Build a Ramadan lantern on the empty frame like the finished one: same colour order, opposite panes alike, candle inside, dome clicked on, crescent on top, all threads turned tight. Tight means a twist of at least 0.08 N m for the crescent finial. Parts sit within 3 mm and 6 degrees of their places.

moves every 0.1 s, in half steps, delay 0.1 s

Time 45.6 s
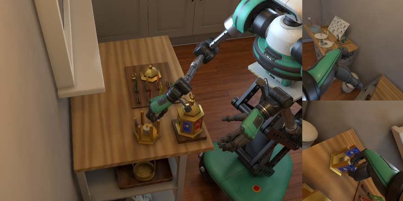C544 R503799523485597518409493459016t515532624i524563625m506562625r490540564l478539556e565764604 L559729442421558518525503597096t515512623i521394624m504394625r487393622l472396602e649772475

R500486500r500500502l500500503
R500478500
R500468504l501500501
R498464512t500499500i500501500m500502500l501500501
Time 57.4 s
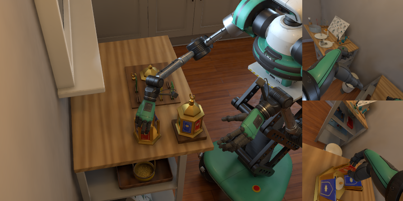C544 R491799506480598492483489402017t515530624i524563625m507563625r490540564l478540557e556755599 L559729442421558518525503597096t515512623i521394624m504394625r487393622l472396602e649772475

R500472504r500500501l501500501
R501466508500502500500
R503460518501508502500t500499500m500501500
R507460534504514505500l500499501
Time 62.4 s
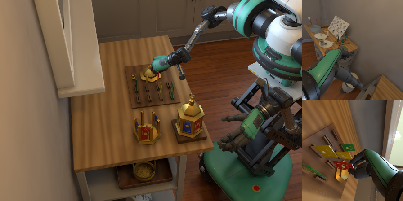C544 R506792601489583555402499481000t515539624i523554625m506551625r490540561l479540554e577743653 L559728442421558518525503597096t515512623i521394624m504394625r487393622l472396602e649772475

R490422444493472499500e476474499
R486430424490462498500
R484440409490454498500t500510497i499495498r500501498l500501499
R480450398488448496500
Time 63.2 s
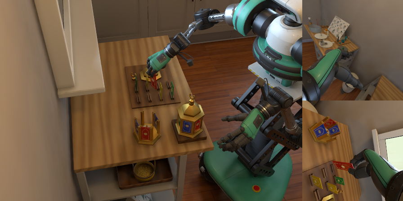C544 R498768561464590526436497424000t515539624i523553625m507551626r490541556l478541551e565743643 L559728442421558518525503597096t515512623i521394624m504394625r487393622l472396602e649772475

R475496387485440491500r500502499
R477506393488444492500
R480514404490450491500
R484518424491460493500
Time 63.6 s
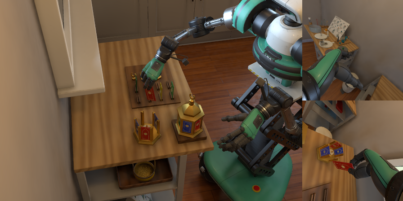C544 R494769539464593505470493405000t515539624i523553625m507551626r490543556l478541551e558747629 L559729442421558518525503597096t515512623i521394624m504394625r487393622l472396602e649772475

R488518444493470494500
R494516466497482497500
R497512482497490499500
hold
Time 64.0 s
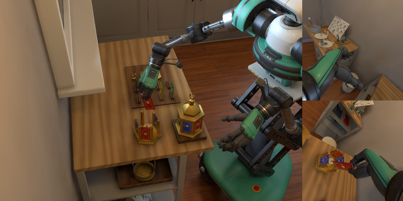C544 R492771530466594498484492402000t515539624i523553625m507551626r490543556l478541551e555748623 L559729442421558518525503597096t515512623i521394624m504394625r487393622l472396602e649772475

hold
hold
Rt499511496
hold
R500500500
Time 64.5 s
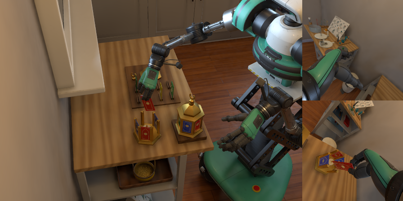C544 R492772530466594497485491402000t515539624i523553625m507551626r490543556l478541551e555748623 L559729442421558518525503597096t515512623i521394624m504394625r487393622l472396602e649772475

hold
hold
R500502500503494501500
R499506498505486502500
R497510499508478503500
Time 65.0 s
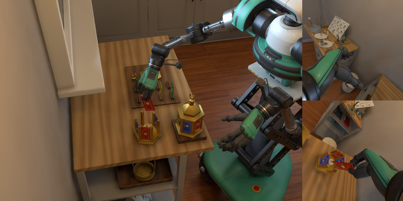C544 R492772530466594497487492401000t515539624i523553625m507551626r490543556l478541551e555748622 L559729442421558518525503597096t515512623i521394624m504394625r487393622l472396602e649772475

R496512500508476503500
R492514501505482502500
R493518503503490501500
R493514503
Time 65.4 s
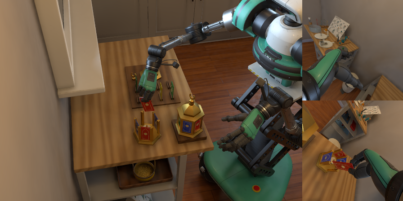C544 R490775530464593496502496400000t515539624i523553625m507551626r490543556l478541551e554747621 L559729442421558518525503597096t515512623i521394624m504394625r487393622l472396602e649772475

R491510504
R493506505
R496506506501500502500
R503508503501500508500
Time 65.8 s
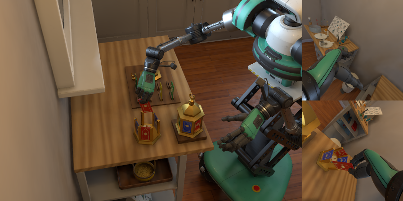C544 R489778531464593496502497400000t515539624i523553625m507551626r490543556l478541551e554748621 L559729442421558518525503597096t515512623i521394624m504394625r487393622l472396602e649772475

R511512500502500514500
R518514497502500521500
R522514495504500524500
R522514495502500521500
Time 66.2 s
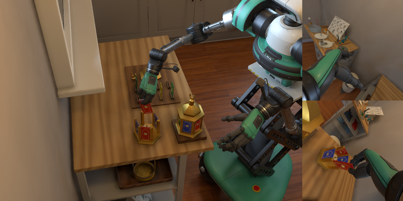C544 R491779530453588497503498400000t515539624i523553625m507551626r490543556l478541551e557749625 L559728442421558518525503597096t515512623i521394624m504394625r487393622l472396602e649772475

R519516499502500514500
R509510501501500508500
hold
hold
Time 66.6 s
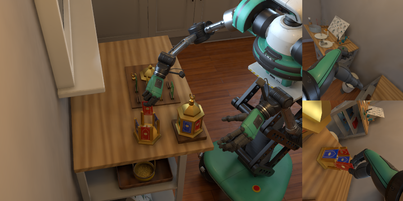C544 R493781530446584498502499400000t515539624i523553625m507551626r490543556l478541551e559750627 L559729442421558519525503597096t515512623i521394624m504394625r487393622l472396602e649772475

hold
R502506499502500504500
R506516498500500506500
R508532499501500508500
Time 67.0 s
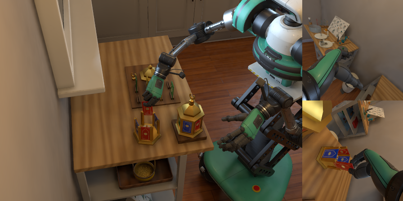C544 R494783530444583499502500400000t515539624i523553625m507551626r490543556l478541551e560751627 L559728442421558518525503597096t515512623i521394624m504394625r487393622l472396602e649772475

R508544499502500510500
R506556500501500508500
R504558500
R503552501
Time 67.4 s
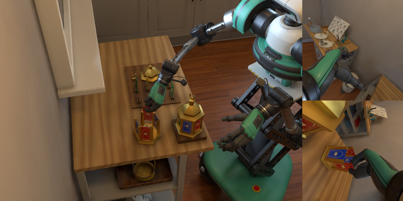C544 R495793530439580499502501400000t515539624i523553625m507551626r490543556l478541551e563755627 L559729442421558518525503597096t515512623i521394624m504394625r487393622l472396602e649772475

R503540501
R502526499
R502516499
hold
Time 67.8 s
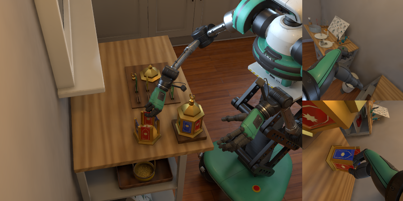C544 R494799529439579499502500400000t514539624i523553625m507551625r490543556l478541551e564756626 L559728442421558518525503597096t515512623i521394624m504394625r487393622l472396602e649772475

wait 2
Rt500508498i500497499m499496498
Rt500503499i500499499m500499499
R501506502t500499500i500501500m500501500
Ri500501500m500501500
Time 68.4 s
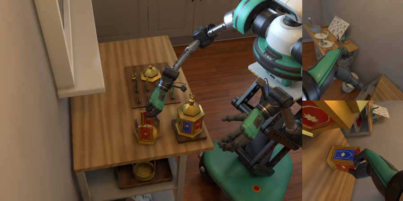C544 R495799529439579499502500400000t513538624i523554625m506552625r490543556l478541551e564756626 L559729442421558518525503597096t515512623i521394624m504394625r487393622l472396602e649772475

Rt501499500i500502500m500502500
Rt501498500i500503500m500503500
Rt501494500i500506500m500507500r500499501l500499501
Ri500509501m500509500r500499502l501498503
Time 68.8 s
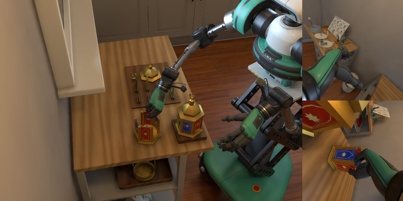C544 R495800530439580499502500400005t514535624i523556625m506554625r490543556l478541551e564756626 L559729442421558518525503597096t515512623i521394624m504394625r487393622l472396602e649772475

Ri500509501r500498506l501498505
Ri500503500r500499504
Ri500499500
R500496500t501500500r500500502l500500502
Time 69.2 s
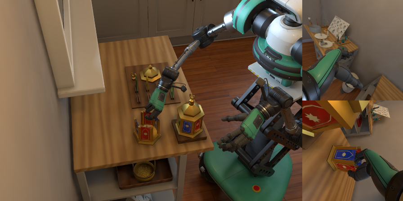C544 R495800530439580499502500400018t514531624i523564625m506562625r490541561l479539556e564756626 L559728442421558518525503597096t515512623i521394624m504394625r487393622l472396602e649772475

R500494500
R500486500r500500502l500500502
R500478500r500500502l500500502
R499468503500502500500r500500502
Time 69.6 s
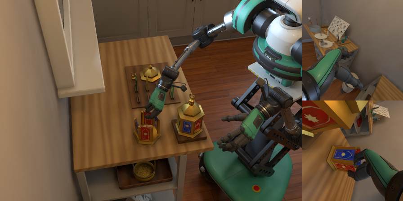C544 R495798530439580499502500400017t515531624i523563625m506563625r490541563l478539558e564756627 L559729442421558518525503597096t515512623i521394624m504394625r487393622l472396602e649772475

R497464508501506502500t500499500i500501500m500501500r500500502
R493460520500514504500r500500502
R491462536500522504500
R487466553500534506500
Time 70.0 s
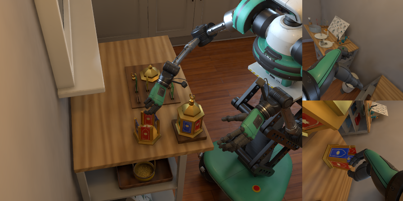C544 R494791533438578503495500400019t515530624i523564625m506563625r490541566l478539559e564754629 L559729442421558518525503597096t515512623i521394624m504394625r487393622l472396602e649772475

R483474568503544507500
R478484583504554509500
R474490593504562509500
R473494598505564511500
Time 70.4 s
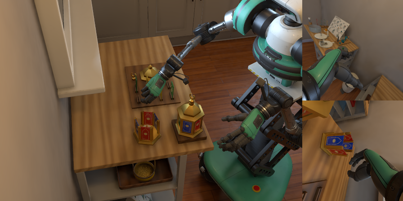C544 R490786549439575525463500407019t515530624i523564625m506564626r490541566l478539559e569756633 L559729442421558519525503597096t515512623i521394624m504394625r487393622l472396602e649772475

R473498598506564510500
R471502598508566510500
R470504599508566510500
R469510597510564509500
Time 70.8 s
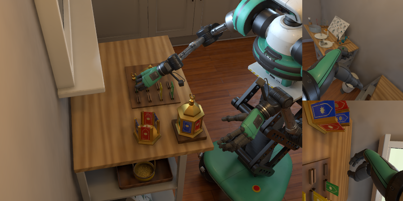C544 R485786568450571549430500429019t515530624i523564625m506564626r490541566l478539559e571759632 L559728442421558518525503597096t515512623i521394624m504394625r487393622l472396602e649772475

R470514595510562509500
R476518583511554506500
R481524569509544505500
R484524550505532502500
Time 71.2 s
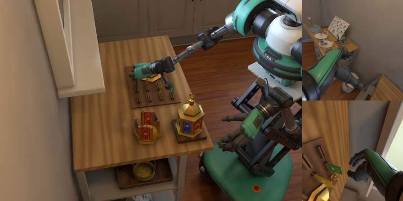C544 R479788588473566570406499465019t515530624i523564625m506564626r490541566l478539559e570761627 L559729442421558518525503597096t515512623i521394624m504394625r487393622l472396602e649772475

R488524535504522500500
R494518518504512500500
R499514507
R501508502
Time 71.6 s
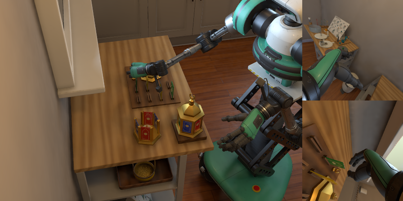C544 R477793596485563576402499482019t515530624i523564625m506564626r490541566l478539559e569762623 L559729442421558518525503597096t515512623i521394624m504394625r487393622l472396602e649772475

R500504500500500500500
hold
hold
hold
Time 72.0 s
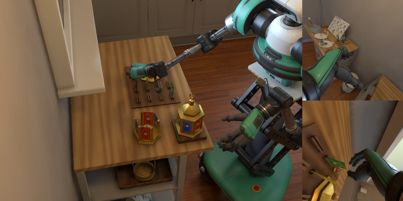C544 R477794596486563576402499482019t515530624i523564625m506564626r490541566l478539559e569762623 L559729442421558518525503597096t515512623i521394624m504394625r487393622l472396602e649772475

R501508502498502501500
R500520504496502500500
R499534507493502499500
R497538508t500503500i500497500m500497500
R497532503496500500500t500505500i500495500m500495500
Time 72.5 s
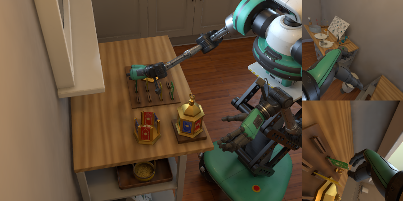C544 R477798597487565575401499484019t515530624i523564625m506564625r490541566l478539559e570763622 L559729442421558518525503597096t515512623i521394624m504394625r487393622l472396602e649772475

R500520500498500501500i500495500m500495500
Rt500504500i500495500m500494500
R500502500t500504500i500495500m500494500
Rt500504500i500495500m500494500
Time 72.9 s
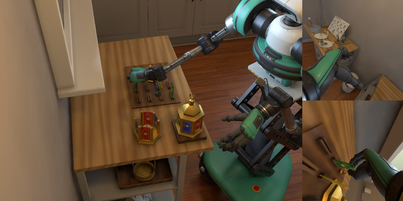C544 R477803597487566574401498484008t515535624i523558626m506558626r490541566l478539559e571764622 L559729442421558518525503597096t515512623i521394624m504394625r487393622l472396602e649772475

Rt500504500i500494500m500495500
Rt500504500
Rt500503499i500498499m500498499
Rt501508497i499498498m499497497r500500498l501500499
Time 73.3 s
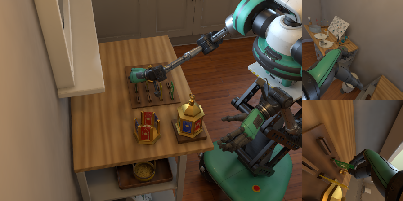C544 R477803597487566574401498484000t515537625i524553626m507552626r490541566l478539559e571764622 L559729442421558518525503597096t515512623i521394624m504394625r487393622l472396602e649772475

Rt501512495i499496497m499495496r500500497l501500497
hold
R500494500i499494498m500494497r500500497l501500497
R500484500t501510497r500500497
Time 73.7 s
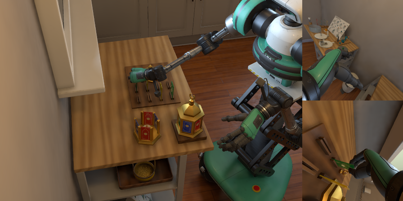C544 R477803597487566574401498484000t515539624i524553625m506552625r490541563l479539556e571764622 L559729442421558518525503597096t515512623i521394624m504394625r487393622l472396602e649772475

R500468500l500501498
R502454499r500500497l500500498
R502442490497494499500
R504434483497484499500m499494498r500501497l500501498
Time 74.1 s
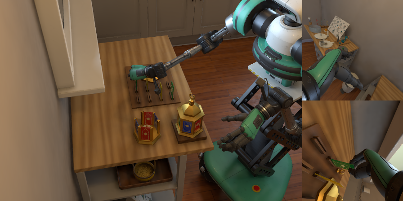C544 R477796597486567573401498483000t515539624i524553625m507552625r490540560l479540554e570762624 L559729442421558518525503597096t515512623i521394624m504394625r487393622l472396602e649772475

R504434472497474499500e495480530
R506440463497466497500
R508454451496454495500r499501498l500501499
R509466442494444496500
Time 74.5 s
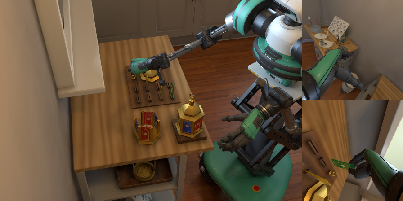C544 R477784591475568569406498467000t515539624i524553625m506552626r491541558l479541552e569759628 L559728442421558518525503597096t515512623i521394624m504394625r487393622l472396602e649772475

R509474438493440494500
R509478438493438494500
R508480436493436494500
R508482436495436493500
